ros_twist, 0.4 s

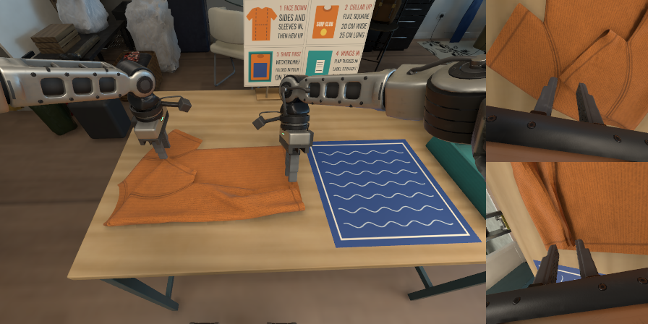R 450 -123 850, -50 -2 -86, 86 3 -50, 27. L 528 221 860, 0 0 -100, -100 -3 0, 31. Base. Head 0 50. Camera 117 0 1296, 64 0 -77, 0 -100 0

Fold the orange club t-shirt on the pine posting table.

right_twist: {linear: {x: 0.023, y: -0.002, z: -0.007}, angular: {x: 0.00, y: 0.45, z: 0.01}}
right_gripper: {position: 0.024}
left_twist: {linear: {x: 0.012, y: 0.004, z: -0.026}, angular: {x: 0.00, y: -0.02, z: 0.00}}
left_gripper: {position: 0.036}
cmd_vel: {linear: {x: 0.000, y: 0.000}, angular: {z: 0.000}}
head: {pan: 0.00, tilt: 0.00}
